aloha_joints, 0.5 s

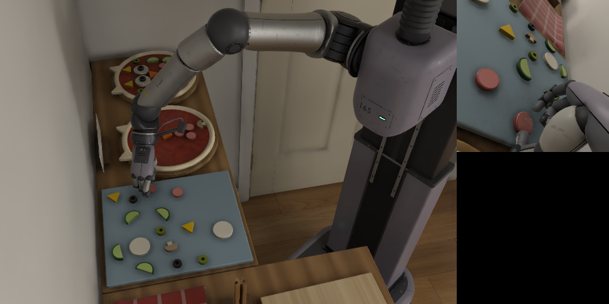R joints 113 17 -28 82 -97 52 48, 514 -329 19, 0 0 -100, 76 64 0, 19, tips 14 17 91, 14 61 92, 5 37 62, -8 34 55. Torso joints 825. Base. Camera 929 390 987, -48 -50 -72, -73 68 1
[1.974, 0.290, -0.487, 1.432, -1.687, 0.911, 0.846, 0.24, 0.014, 0.017, 0.091, 0.014, 0.061, 0.092, 0.005, 0.037, 0.062, -0.008, 0.034, 0.055, 0.825, 0.000, 0.000, 0.000]

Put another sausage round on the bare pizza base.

[1.944, 0.300, -0.474, 1.412, -1.675, 0.904, 0.832, 0.21, 0.014, 0.020, 0.091, 0.014, 0.059, 0.092, 0.005, 0.037, 0.062, -0.008, 0.034, 0.056, 0.825, 0.000, 0.000, 0.000]
